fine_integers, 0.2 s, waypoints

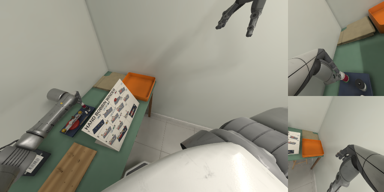R 384 -584 615, 0 0 -100, 100 0 0, 104, tips 9 -10 133, 25 112 135, 7 113 135, -11 113 131. L 797 221 98, 0 0 -100, -98 19 0, 0, tips 17 -39 134, 18 -56 135, 7 -47 81, -11 -43 71. Base. Camera 125 -37 737, 59 -29 -76, -45 -90 0
38361,-58378,61518,-22200,-22192,2,10370,876,-997,13307,2490,11225,13492,653,11268,13534,-1139,11308,13135,79672,22110,9843,-20020,24154,-20,0,1669,-3927,13412,1793,-5643,13519,703,-4677,8055,-1062,-4324,7138,0,0,0

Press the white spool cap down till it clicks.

38343,-58356,61530,-22198,-22190,2,10370,877,-993,13308,2491,11221,13493,654,11266,13535,-1140,11305,13136,79697,22064,9219,-20019,24157,-18,53,1669,-4325,13412,1783,-5459,13524,700,-4679,8069,-1059,-4327,7060,1,0,1
